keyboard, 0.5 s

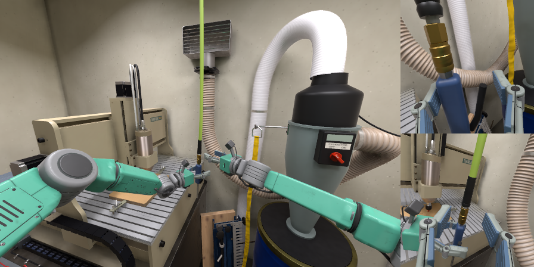R 51 240 604, -61 1 80, 80 0 61, 50. L 12 352 675, 76 0 64, 64 0 -76, 74. Base. Camera 1479, 0 23 97, 100 0 0

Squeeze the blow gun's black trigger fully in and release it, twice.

L> r1 s1 x41
